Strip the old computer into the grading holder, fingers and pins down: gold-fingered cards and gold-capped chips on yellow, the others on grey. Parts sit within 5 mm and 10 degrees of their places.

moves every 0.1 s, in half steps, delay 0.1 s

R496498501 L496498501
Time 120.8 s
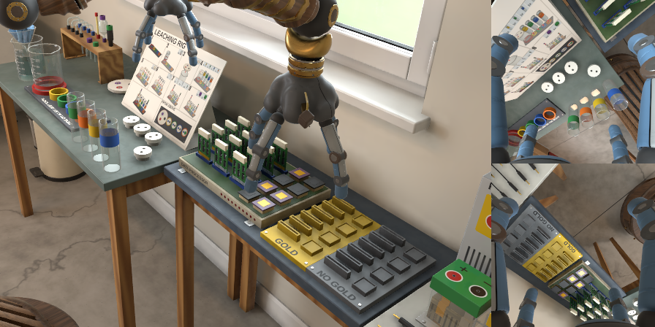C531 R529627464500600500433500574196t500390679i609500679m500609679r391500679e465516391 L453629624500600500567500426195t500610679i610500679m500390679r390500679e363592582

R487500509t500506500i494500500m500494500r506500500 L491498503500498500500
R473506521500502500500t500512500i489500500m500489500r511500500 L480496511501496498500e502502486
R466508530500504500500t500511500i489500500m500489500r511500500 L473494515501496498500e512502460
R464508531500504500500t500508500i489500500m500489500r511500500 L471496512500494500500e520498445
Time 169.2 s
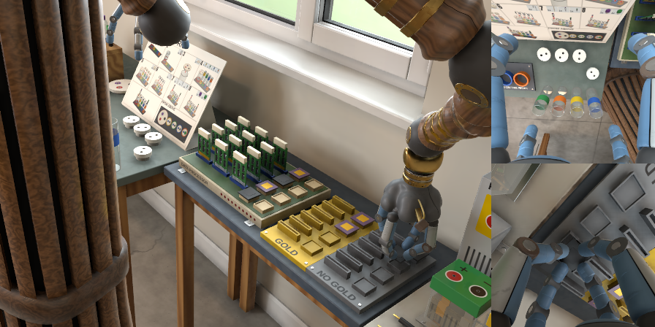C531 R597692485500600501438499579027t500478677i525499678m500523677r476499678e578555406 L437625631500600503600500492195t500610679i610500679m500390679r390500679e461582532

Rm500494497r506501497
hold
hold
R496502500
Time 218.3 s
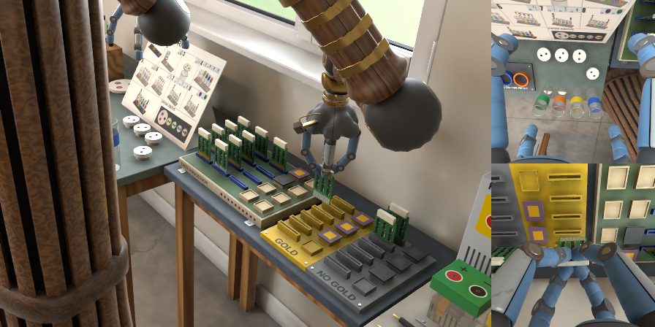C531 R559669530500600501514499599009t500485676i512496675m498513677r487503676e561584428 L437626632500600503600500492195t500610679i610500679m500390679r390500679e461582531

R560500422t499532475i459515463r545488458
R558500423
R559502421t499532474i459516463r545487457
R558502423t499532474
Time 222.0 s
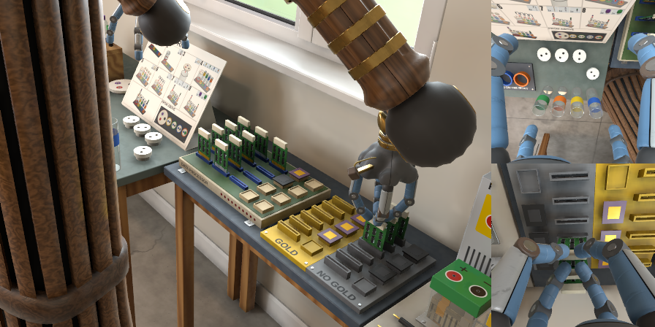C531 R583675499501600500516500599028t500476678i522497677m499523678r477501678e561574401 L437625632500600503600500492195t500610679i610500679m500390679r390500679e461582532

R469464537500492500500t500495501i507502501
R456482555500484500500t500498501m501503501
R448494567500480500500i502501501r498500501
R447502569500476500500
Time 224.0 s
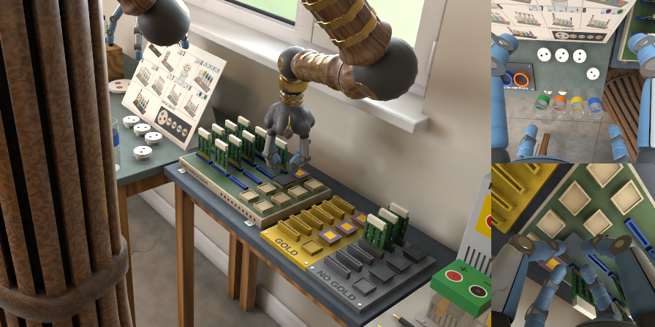C531 R536686562500600499438501579040t500471679i529500679m500530679r470500679e561581467 L437626632500600503600500492195t500610679i610500679m500390679r390500679e461582531

R499520497e496502507
hold
hold
hold
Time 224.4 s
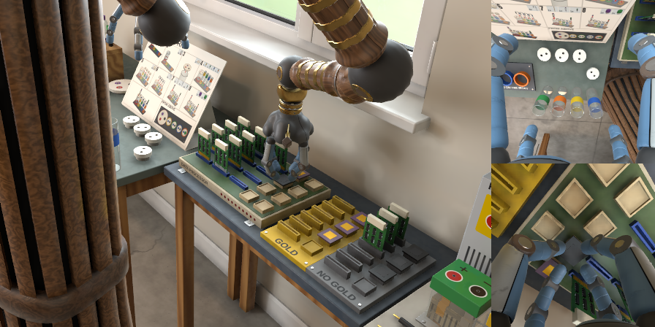C531 R537689562501600500438500579040t500471679i529500679m500530679r470500679e561581467 L437626632500600503600500492195t500610679i610500679m500390679r390500679e461582531

R498506499
R498516499
R497516501
R497510501
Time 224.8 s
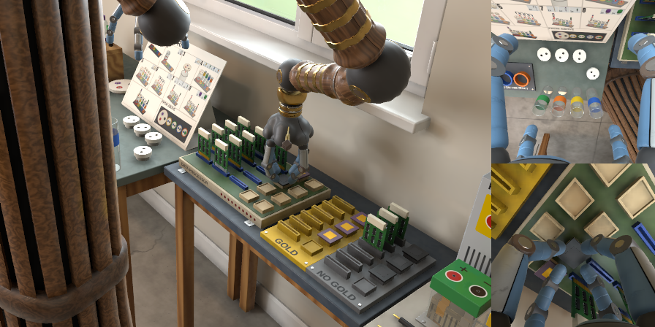C531 R536692562501600500438500579040t500471679i529500679m500530679r470500679e560582468 L437626632500600503600500492195t500610679i610500679m500390679r390500679e461582531

R498506499500500500500
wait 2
Rm500498500r503500500
R498498499m500496500r505500500
Rm500496500
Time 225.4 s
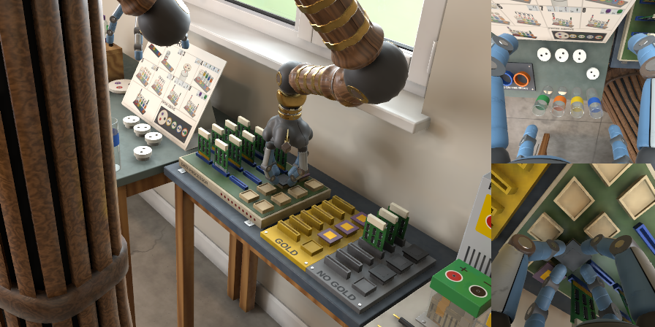C531 R536693562500600500438500579039t500471679i529500679m500529679r471500679e559582468 L437626632500600503600500492195t500610679i610500679m500390679r390500679e461582531

Rm500495500r500500499
Rt500504498i494500497m500494497r507500496
Rt500505498i493500497m500493496r509500496
Rt500505498
Ri495500499
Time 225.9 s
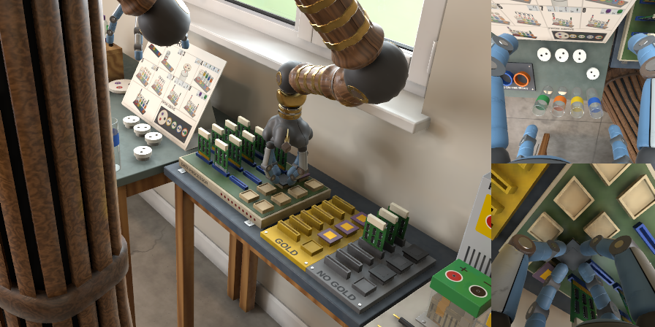C531 R536692562500600500438500579030t500474677i526500677m500524677r476500677e560582468 L437626632500600503600500492195t500610679i610500679m500390679r390500679e461582531

Rt500502499i495500498m500495498r506500497
Rt500503499i494500498m500494498r508500497
R499500497t500503499i493500497m500493497r509500496
Rt500503499i491500496m500492496r510500496
Rt500503498i490500495m500491495r511500494
Rt500504498i489500495m500490495r512500494
Rt500505497i488500494m500488494r513500493
Rt500506497i487500493m500487493r515500492
R499498497i486500493m500486493r516500492
Rt500507496i485500492m500485492r517500491
Rt500508495i483500491m500484491r518500490
Rt500509495m500483490r519500489
Rt500510495i481500490m500482490r520500489
Rt500510494i480500489m500481489r521500488
Rt500511494i479500488m500480488r522500487
Rt500512493i478500487m500479487r523500486
R499496497t500513493i477500487m500478487r524500486
Ri476500486m500477486r525500485
Rt500514492i475500485m500476485r526500484
R499494497t500515491i474500484m500475484r527500483
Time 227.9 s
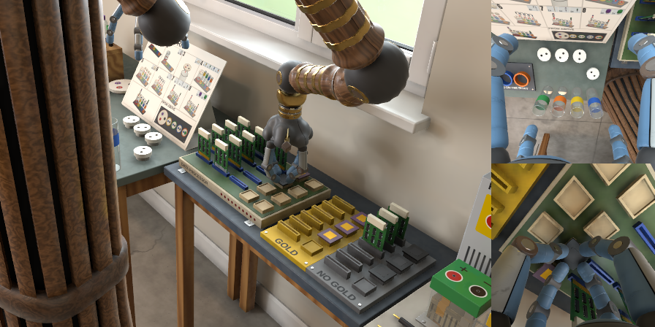C531 R536692562500600500438500579027t500477676i526500677m500523677r477500678e560582468 L437626632500600503600500492195t500610679i610500679m500390679r390500679e461582531

Ri473500484m500474483r528500482
R499492497t500516490i472500483m500473482r529500481
R499490497t500517490i471500482m500472482r530500481
Rm500471481r531500480
R499488497
R499486497
R499486497
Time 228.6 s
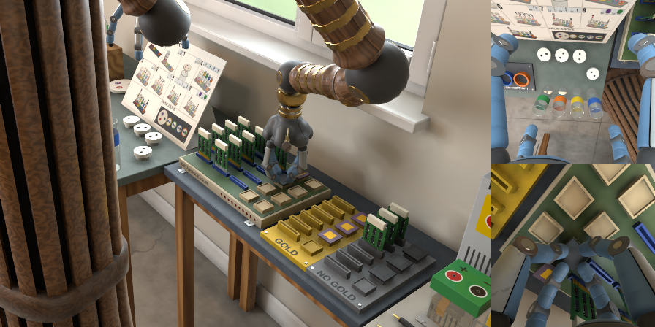C531 R537691562501600500438500579027t500477676i526500677m500523677r477500678e560582467 L437625632500600503600500492195t500610679i610500679m500390679r390500679e461582531

R497494498t500512493i477500487m500478487r524500486
R497494501t500511494i480500489m500480489r522500488
R499490502
R498488499
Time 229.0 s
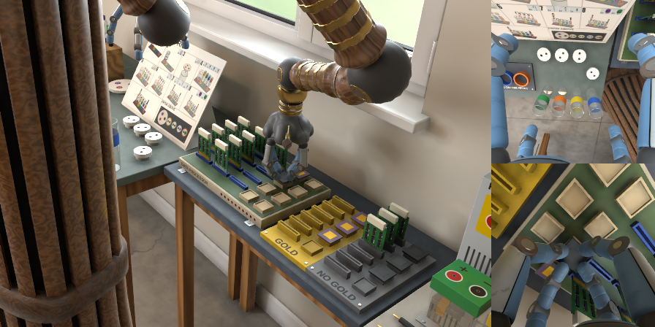C531 R537690562500600500438500579027t500477676i526500677m500523677r477500678e560582467 L437626632500600503600500492195t500610679i610500679m500390679r390500679e461582531

R497488498
R497492498
hold
hold
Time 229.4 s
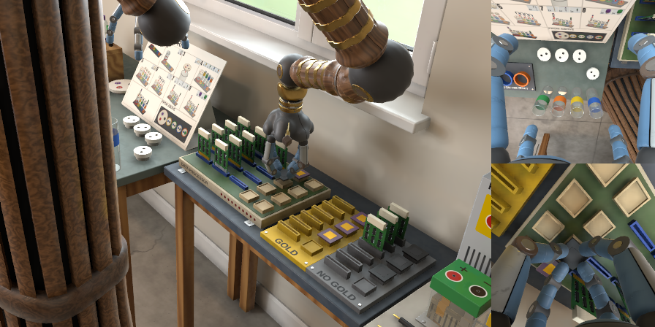C531 R536688562500600500438500579026t500477677i526500677m500522677r477500678e561581467 L437626632500600503600500492195t500610679i610500679m500390679r390500679e461582531

R506484482t500510495i482500490m500483490r520500489
R515472460t500507496i485500492m500486492r516500491
R526480432t500506496i487501493m500488493r515500492
R533492410e527488419
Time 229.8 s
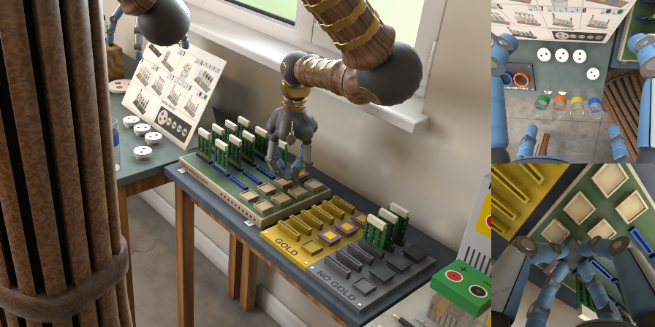C531 R540684553501600500438500579027t500477677i526499677m500522677r477500678e565580457 L437626632500600503600500492195t500610679i610500679m500390679r390500679e461582531

R536496400e529482412
R537498399499500502500t500506497r514500492
R539498400i488501494m500489494r513500493
R538498401t500505497m500490494
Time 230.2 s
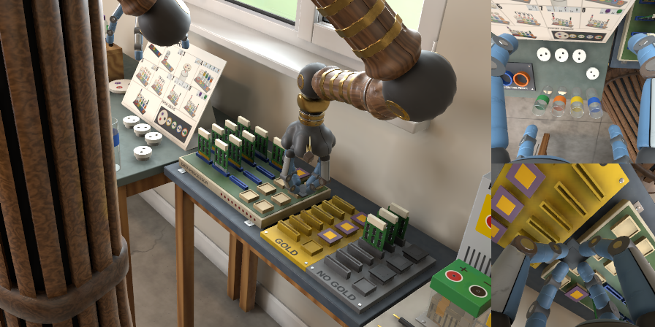C531 R548684531500600501438499579027t500476676i526499677m500522677r477499678e570576435 L437625631500600503600500492195t500610679i610500679m500390679r390500679e461582531

R536498400t500505498i489501495r512501494
R536498400t500503499i492501496m500493496r510501495
R538498401t500502499i493501497m500494497r508501496
R538498401t500501499i494501497m500495497r507501496
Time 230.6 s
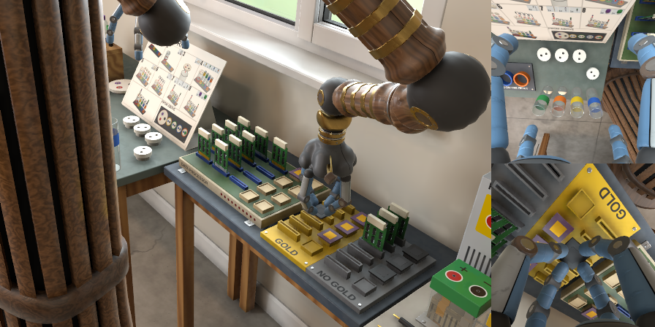C531 R557684509500600501438499579027t500476677i526499677m500522677r477500678e572568415 L437626632500600503600500492195t500610679i610500679m500390679r390500679e461582532

R537498403
R537500403m500496498
R535508402
R535518402
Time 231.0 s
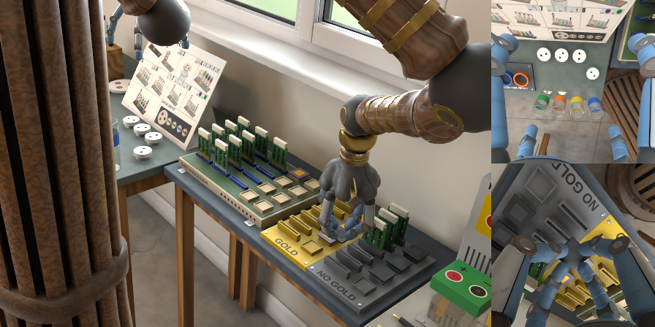C531 R565684490500600501438500579027t500476676i526499677m500522677r477500677e572562402 L437626631500600503600500492195t500610679i610500679m500390679r390500679e461582532

R536522405
R533524410r507500497
R524530433
R514534462
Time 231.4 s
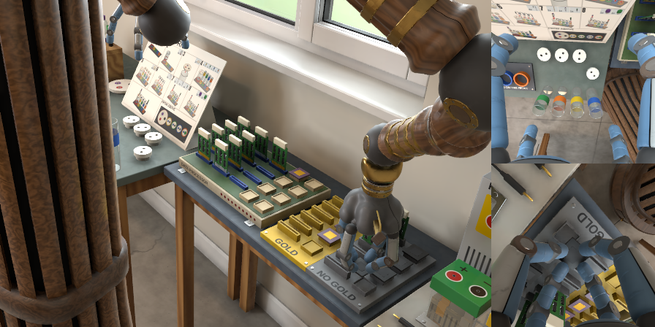C531 R573691468500600501438499579027t500476676i526499677m500522677r477499678e569554387 L437625631500600503600500492195t500610679i610500679m500390679r390500679e461582532

R505520484t500502499i493501497m500494497r508501496
Ri494501498m500496498r507501497
R497498501501500498500
hold
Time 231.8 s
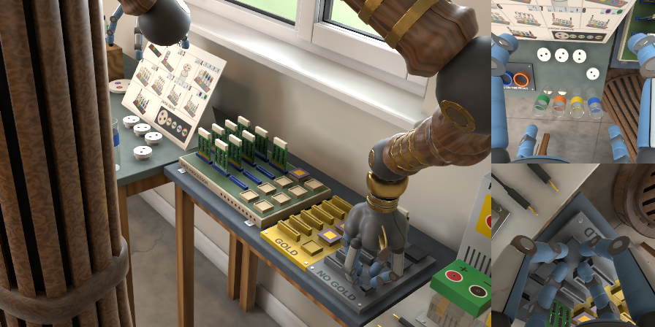C531 R574694466500600500438500579027t500476676i526499678m501522677r477500678e568555387 L437626632500600503600500492195t500610679i610500679m500390679r390500679e461582532

Rt500501500
Rt500501500i493500496m499496498r508500496
Rt500502499i491500495m499495497r509500495
Rt500502499
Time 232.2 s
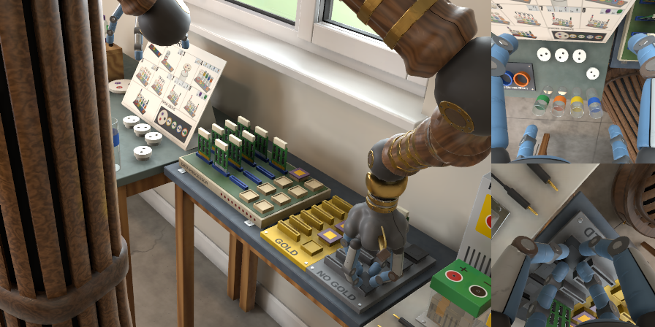C531 R574694466500600501438499579022t500478676i526499678m500520675r477499678e568555387 L437626631500600503600500492195t500610679i610500679m500390679r390500679e461582532

R498502499t500501500i492501496m500496498r509501496
R498508499t500499500m500498499r508501496
R496508500t500499501i493501497m500501501r507500496
R497506501m500500501r504500498
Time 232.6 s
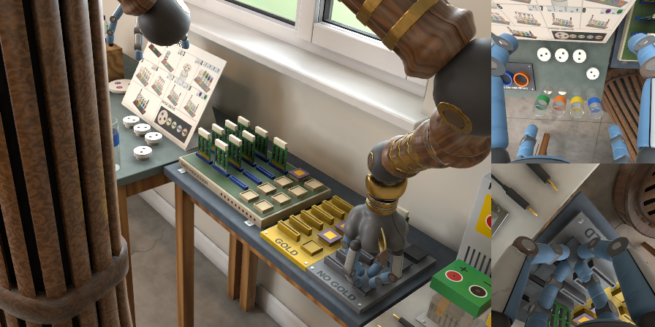C531 R574696466500600501438499579019t500479675i520500674m500517674r484500674e567556387 L437626632500600503600500492195t500610679i610500679m500390679r390500679e461582532

R498502499498500499500i499500500m500500501r501500500
Rt500499503i504500504m500504505r496500505
Rt500499503i503500504
Rt500500502m500501503r498500503
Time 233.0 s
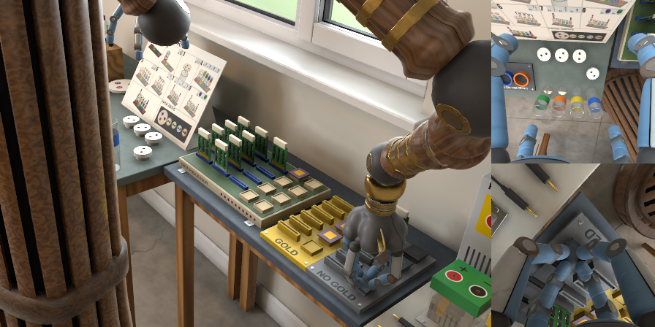C531 R574696466501600500438500579020t500479677i521500677m500519677r482500677e568556388 L437626632500600503600500492195t500610679i610500679m500390679r390500679e461582532

Rt500493502i506500502m500509502r490500502
Rt500490501i509500501m500513501r487500501
Rt500489501i510500501m500514501r486500501
Rt500494501i509500502m500509501r488500501
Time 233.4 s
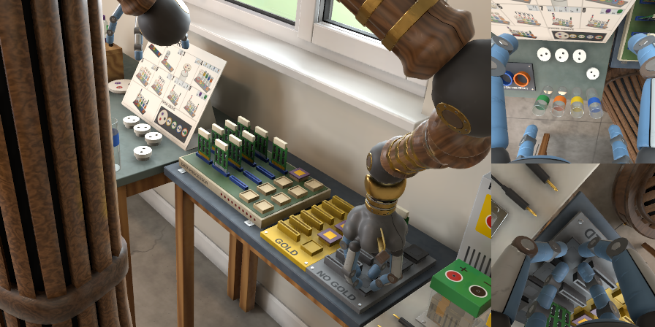C531 R574696466500600500438500579040t500470679i528500678m500529679r471500679e568556388 L437626632500600503600500492195t500610679i610500679m500390679r390500679e461582532

R497496501t500501500i503500501m500501500r498500500
R494474506t500505498i494500498m500495499r507500498
R491456518500502500500t500508497i488500496m500490497r513500496
R483452544500506500500i490500496
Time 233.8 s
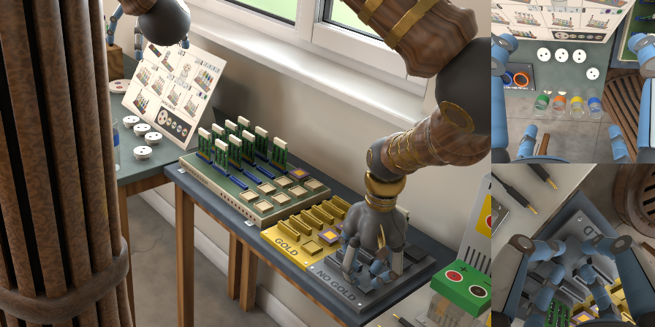C531 R573692467501600500438500579036t500472678i528500678m500528678r471500678e568555387 L437626632500600503600500492195t500610679i610500679m500390679r390500679e461582532

R471454571500512500500
R468456586500514500500t500496502i505500503m500505503r495500503
R466460592500516500500t500498501i501500501m500501501r498500501
R466466592500520500500t500498502i504500503m500504503r496500503
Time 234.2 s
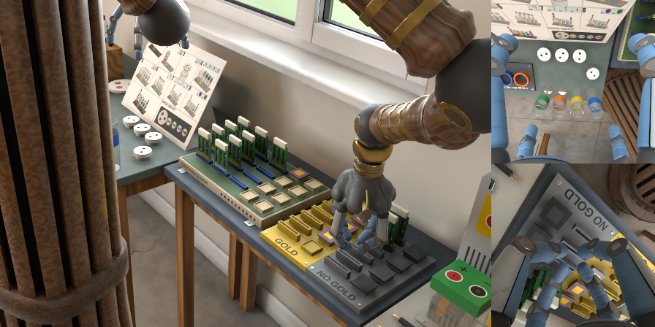C531 R568683483500600500446500584030t500474677i523500677m500523677r476500677e570557392 L437626632500600503600500492195t500610679i610500679m500390679r390500679e461582532

R464472592500522500500t500501500i500499500m500499500r500500501
R463478594500522500500t500504499i495500498m500495498r505500498
R463482597500522500500t500501500i499500500m500499500r501500500
R463484597501524498500t500499501i503500501m500503501r498500501
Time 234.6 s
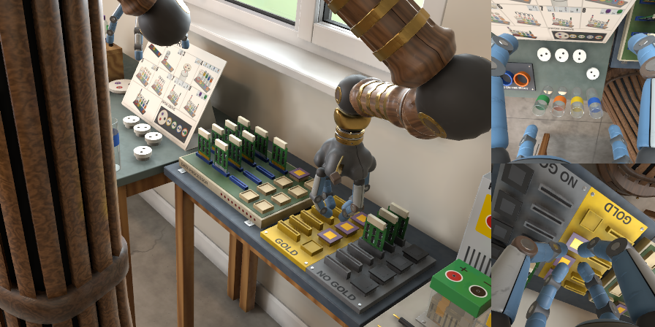C531 R561677505500600500461500592027t500476677i522500677m500522677r477500677e570567406 L437626632500600503600500492195t500610679i610500679m500390679r390500679e461582532

R463484597501524498500i504500502
R464484595501524498500
R464486595501524498500
R463484597502524501500
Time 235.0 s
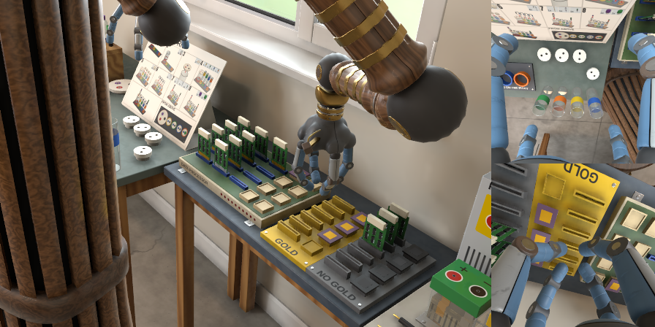C531 R552673529500600499481501598032t500474679i525500679m500526679r475500679e566579429 L437626632500600504600500492195t500610679i610500679m500390679r390500679e461582532

R463484597502524501500
R464484595501522498500
R464484595501520498500
R463484597503520499500
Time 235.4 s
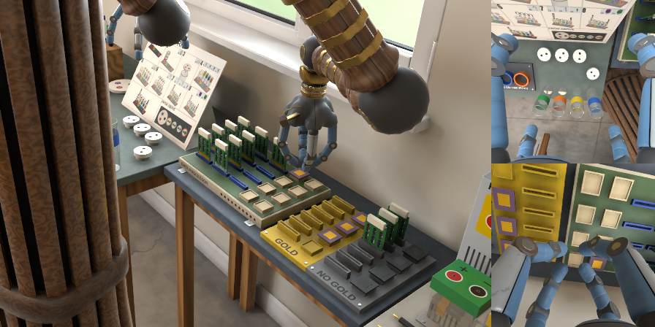C531 R545670551499600499499501600032t500474679i525500679m500526679r474500679e560585449 L437626632500600504600500492195t500610679i610500679m500390679r390500679e461582531

R463486597504518498500
R464488595502514497500
R465492593503512499500e483484599
R470508582e483482588
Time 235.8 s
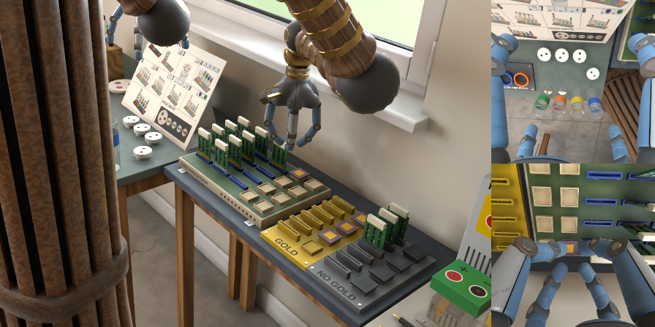C531 R537668572499600499512501599032t500474679i525500679m500526679r474500679e555585471 L437626632500600504600500492195t500610679i610500679m500390679r390500679e461582531

R478526564e480490569
R487538534e483498541
R496536511e487504518
R502520501
